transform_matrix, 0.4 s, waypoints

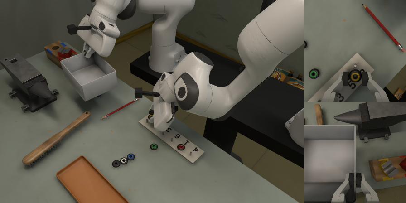R 461 -406 172, 59 -13 -80, -22 -98 0, 3. L 454 -94 47, 35 -40 -85, -75 -66 0, 24. Camera 939 324 729, -55 -47 -69, -65 76 0
right matrix: 0.778 -0.222 0.588 0.461 -0.177 -0.975 -0.133 -0.406 0.602 -0.001 -0.798 0.172; gripper: 0.003
left matrix: 0.557 -0.754 0.348 0.454 -0.637 -0.657 -0.403 -0.094 0.532 0.002 -0.847 0.047; gripper: 0.024

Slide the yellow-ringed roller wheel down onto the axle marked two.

right matrix: 0.777 -0.221 0.590 0.461 -0.179 -0.975 -0.130 -0.406 0.604 -0.005 -0.797 0.172; gripper: 0.000
left matrix: 0.589 -0.757 0.284 0.465 -0.681 -0.654 -0.331 -0.107 0.436 0.001 -0.900 0.043; gripper: 0.000
